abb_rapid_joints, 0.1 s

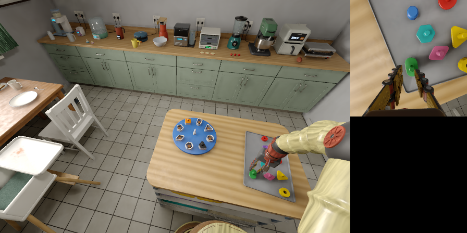R joints 14 14 35 100 1 31 2, 517 -122 80, 1 1 -100, -30 -95 -1, 30. Torso joints 307. Base. Camera 51 216 916, 62 22 -75, 33 -94 0
MoveAbsJ [14.5,13.6,35.0,100.4,1.2,30.7,1.9], vmax, fine, tool0;
g_MoveTo 29.9;
Set_torso [306.5];
Set_base [0.0,0.0,0.0];

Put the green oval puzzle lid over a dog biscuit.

MoveAbsJ [15.3,14.6,35.7,100.0,0.5,28.9,2.1], vmax, fine, tool0;
Set_base [0.1,0.2,0.0];
